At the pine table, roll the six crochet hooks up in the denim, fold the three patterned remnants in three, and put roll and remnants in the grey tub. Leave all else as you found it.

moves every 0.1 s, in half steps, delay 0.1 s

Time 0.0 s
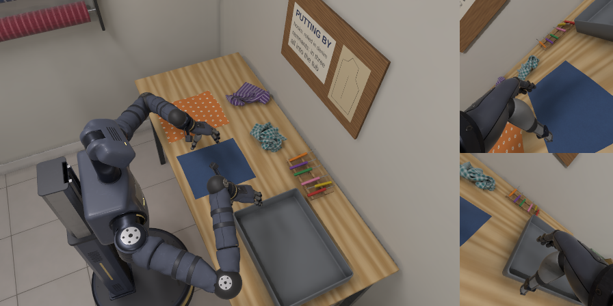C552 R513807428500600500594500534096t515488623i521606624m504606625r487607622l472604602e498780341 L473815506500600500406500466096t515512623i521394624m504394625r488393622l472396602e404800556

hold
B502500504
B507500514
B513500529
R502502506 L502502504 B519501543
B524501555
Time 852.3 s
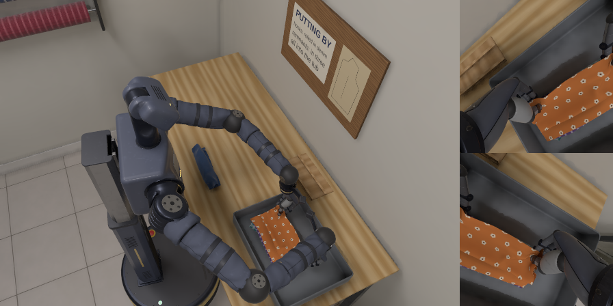C552 R569834386442581491576558529000t519548621i523559627m504549623r487548622l473551609e517763334 L553834430450581469424442471000t516455621i519441625m504447623r487448622l473446610e504770499

hold
hold
R500500500
hold
hold
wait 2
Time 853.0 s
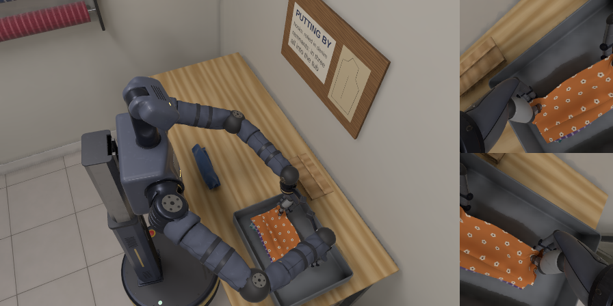C552 R569835386442581491576558529000t519548621i523559627m504549623r487548622l473551609e517764335 L553835430451581469424442471000t516455621i519441625m504447623r487448622l473446610e504770499

R501502502 L501502502
R503504503e504494505 L503504501
R505506502 L505508502
R507508501 L505510502
R505510502 L505510502
R506510504 L508508503
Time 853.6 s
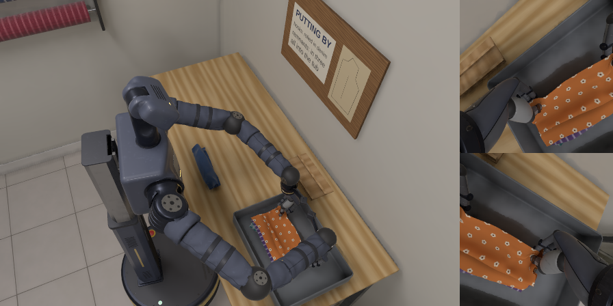C552 R571837386442581491576558529000t519548621i523559627m504549623r487548622l473551609e518763336 L554836431450581469424442471000t516455621i519441625m504447623r487448622l473446610e504770498

R505508502 L506508504
R504504500 L503506501t503476487
R503500501t500516492i497482493m500499499r500503500l499503500 L503500501t502484492i501515495m500503499r500498500l499498500
R503496501t498498500i497493497m500506501r500508500l500505500 L503496501t500499500i502505499m500497501r500494500l500495500
R503494501t497486503i498501498m500511502l500511500 L503494501t499511503i502499500m500493502r500492499l500492500
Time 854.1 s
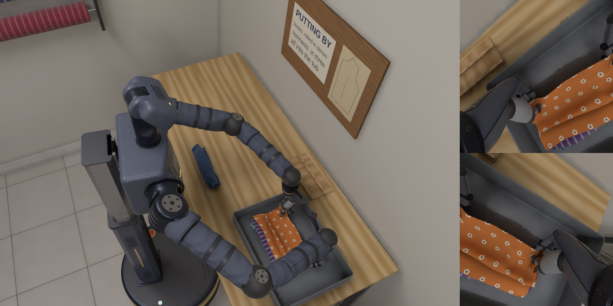C552 R572838386442581491576558529000t518548621i523560627m504550623r487550622l472552609e519764338 L555838431450581469424442471000t517455621i519441625m504446624r487447622l472445610e504771497

R503494503t496483503i498501498m500511502r500508500 L503494501t498513503i502498500m500493502r500493500
R505496502t497484503m500508502r500507500l500507500 L505496502t498513502i501497500l500495500
R505498502t499494501m500502501 L505496502t499505501i500498500
R505500502t500499500r500502500 L505498502t500501500
R505500502t500502500 L505500502t500498500
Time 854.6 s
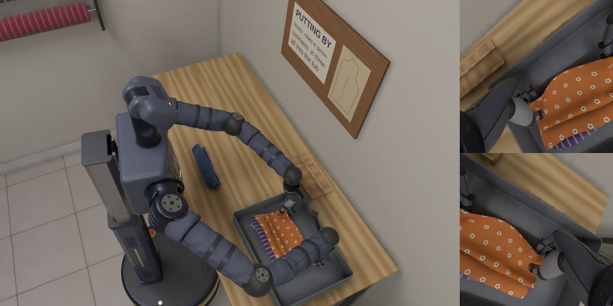C552 R573837387442581491576558529016t515531625i521561625m504562626r487561622l472563609e520764338 L557837432451581469424442471015t515469625i521439625m504439626r487439622l473436610e504770496

L503500501
Rt500501500 Lt500499500
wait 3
R500498500 L501498502
R503494501 L503496501
R505492502 L505494502
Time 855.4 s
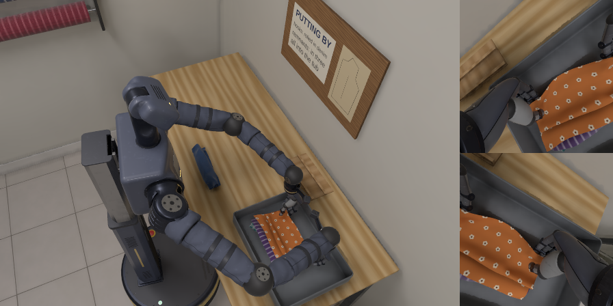C552 R574837387442581491576558529014t515533625i521561625m504561626r487561622l472563609e520764339 L557836432451581469424442471013t515467625i521439625m504439626r487439622l473436610e504770496

R503494503 L503492501
R501494502 L501494502
R500494500 L498496501
hold
L500498500
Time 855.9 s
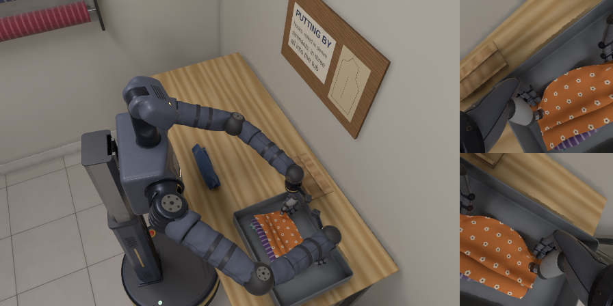C552 R575835387442581491576558529014t515533625i521561625m504561626r487561622l472563609e520764339 L558835432451581469424442471013t515467625i521439625m504439626r487439622l473436610e504769496

hold
hold
R496502500 L497504497
R494504500 L494506496
R493504499 L492508497
R495504498 L493506499
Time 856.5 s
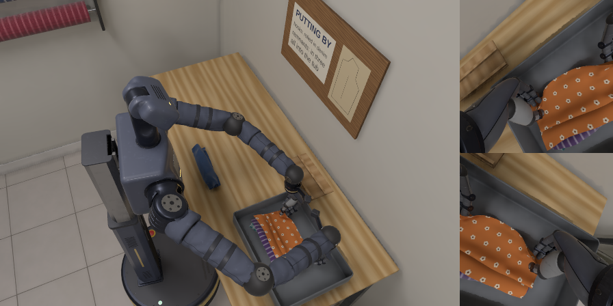C552 R574836387442581491576558529014t515533625i521561625m504561626r487561622l472563609e520764339 L557836432451581469424442471013t515467625i521439625m504439626r487439622l473436610e504770496

L496504500
hold
hold
Rt500506500i500496501m500494500r500495500l500495500 Lt500494500i500505500m500506500r500506500l500506500
hold
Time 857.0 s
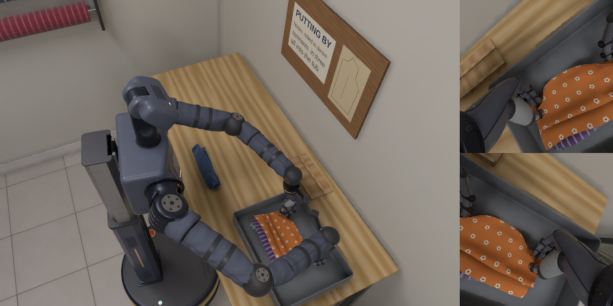C552 R573836387442581491576558529013t515533625i521561625m504561626r487561622l472563609e520764339 L556837432451581469424442471013t515467625i521439625m504439626r487439622l473436610e504770496

Rt500506500i500494500m500494500r500495500l500495500 Lt500494500i500505500m500506499r500506499l500507499
Rt500505499i500492499m500494499r500495500l500495500 Lt500495500i500505500m500506499r500506499l500506499
Rt500505499i500493499m500494499r500495500l500495500 Lt500495500i500505500m500506500r500506500l500506500
Rt500505500i500494499m500494499r500495500l500494500 Lt500494500i500506500m500505500l500505500
Ri500494499m500495500r500495500l501494500 Li500507499m500505500r501505500l500505500
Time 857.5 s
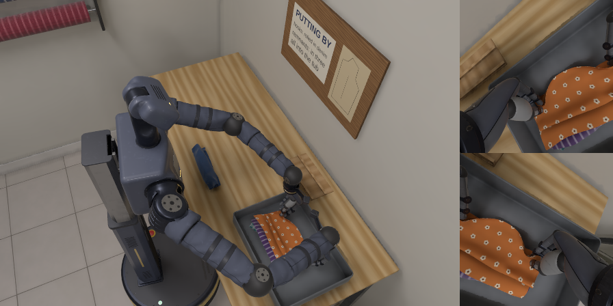C552 R573836387442581491576558529000t514540625i521553626m504551625r487552622l472554609e520764339 L557837432451581469424442471000t515460625i521446626m504449626r487449622l472447609e504770496

Rt501506500r500495500 Li500504499m500502499
Rt502516494i499490496m501495497 Lt502482493i499511496m501506497r500502500
Rt504530487i498484493m501491495 Lt504466486i498518493m501511495
Rt506540479i498479490m502488493 Lt506458479i497522489m502513493
Li498520490
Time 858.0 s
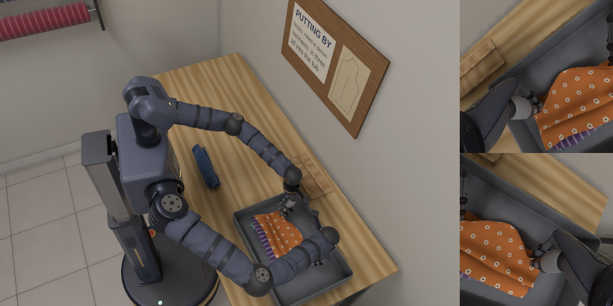C552 R573836387442581491576558529000t514541625i523548625m503547625r487547622l473549609e520764339 L557837432451581469424442471000t512456625i520451625m502451626r487453622l472451609e504770496

hold
Rt506537481i497480490m503490495 Lm503511494
hold
hold
Lm499513493
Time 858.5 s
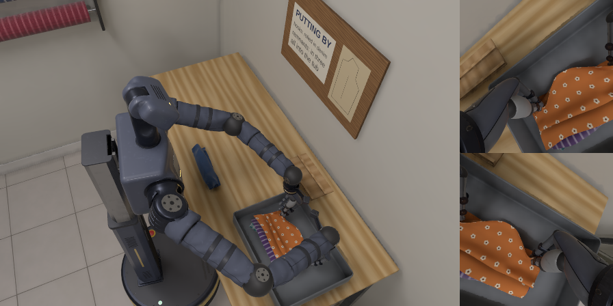C552 R573836387442581491576558529000t513544625i522550626m502548626r487547622l473549609e520764339 L557837432451581469424442471000t514455625i521451625m507450627r487453622l472451609e504770496

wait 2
Lt507464481
hold
R497498499 L497498499
R495494498 L496494500
R495490498501500497500 L494490500501500497500
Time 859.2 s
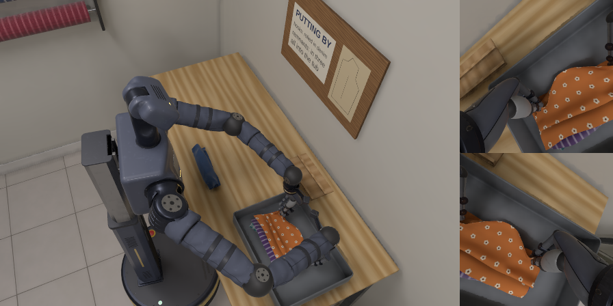C552 R573836387442581491576558529000t513544625i522550626m502548626r487547622l473549609e520764338 L556836431450581469424442471000t512454624i521451625m502452626r487453622l472451609e504770496

R494488496503500497500 L491486499500500496500
R492488497502500495500 L491486499500500496500
R491488495 L492486501503500497500
R492486497501500497500 L491486499503500497500
R494486496503500497500 L493486499500500496500
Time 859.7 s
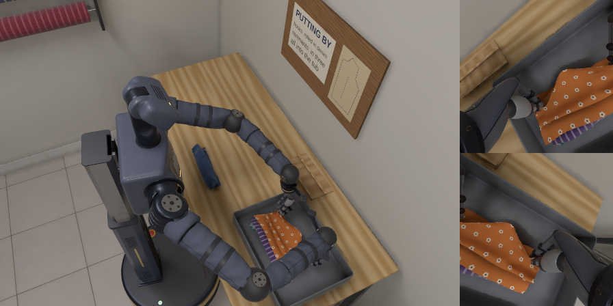C552 R571833386445583492578555529000t513544625i522550626m502548626r487547622l473549609e517762335 L554833432453583470422445471000t512454624i521451625m502452626r487453622l472451609e504769500

R494488496502500495500 L494488500500500496500
R495492498 L496490500e503488507
L496496500502500499500
R500498500
L500500500
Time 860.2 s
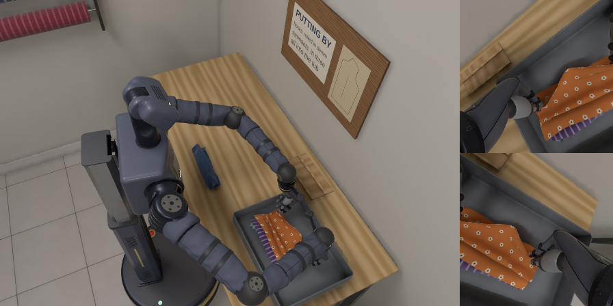C552 R570831385447585493580552530000t513544625i522550626m502548626r487547622l473549609e515761332 L553831431456585470420448470000t512454624i521451625m502452626r487453622l472451609e505767502

hold
hold
hold
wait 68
R495494498501500497500 L496492500501500497500
R491488495502500495500 L490484502502500495500
